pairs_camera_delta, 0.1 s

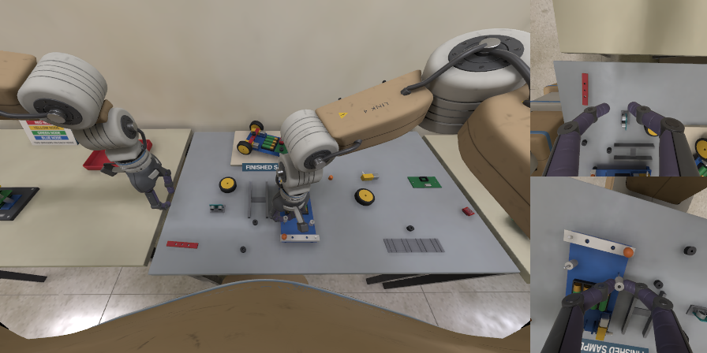R 61 121 531, -2 58 81, -98 16 -13, 7, tips 0 -11 145, 0 12 146. L -268 55 499, 0 58 82, -7 -82 57, 26, tips 0 22 146, 0 -21 147. Base. Head 0 54. Camera 1374, 0 -58 -81

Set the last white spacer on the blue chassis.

R: position x=+0 y=+2 z=+3 rotation rx=+0.0 ry=+0.1 rz=+0.0 grip=-7 thumb thumb_x=+0 thumb_y=+15 thumb_z=-8 index index_x=+0 index_y=-22 index_z=-11 | L: position x=+0 y=+0 z=+0 grip=-1 thumb thumb_x=+0 thumb_y=+0 thumb_z=+1 index index_x=+0 index_y=+0 index_z=+0 | base forward=+0 left=+0 turn_left=+0.0 | head pan=+0.1 tilt=+0.0
